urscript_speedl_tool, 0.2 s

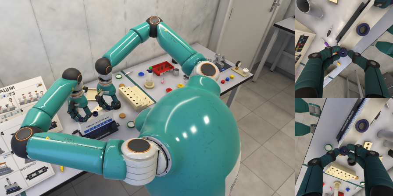R -159 753 755, 0 100 0, -95 0 32, 17, tips 0 -18 145, 12 15 146, -12 16 146. L -271 753 672, -1 100 -1, 95 0 -31, 18, tips 0 18 146, 12 -18 147, -12 -16 147. Base. Camera 924, 3 67 74, 100 -4 0

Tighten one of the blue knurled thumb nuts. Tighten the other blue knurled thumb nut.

speedl(in_tool([-0.003, 0.002, 0.002, -0.01, 0.00, -1.59]), a=5) # right
rq_move(210) # right
set_thumb([0.000, -0.016, 0.001]) # right
set_index([0.000, 0.015, 0.001]) # right
set_middle([0.000, 0.017, 0.001]) # right
speedl(in_tool([0.003, -0.001, -0.001, 0.01, 0.00, -1.58]), a=5) # left
rq_move(209) # left
set_thumb([0.000, 0.014, 0.002]) # left
set_index([0.000, -0.014, 0.001]) # left
set_middle([0.000, -0.016, 0.002]) # left
set_base([0.000, 0.000, 0.00])
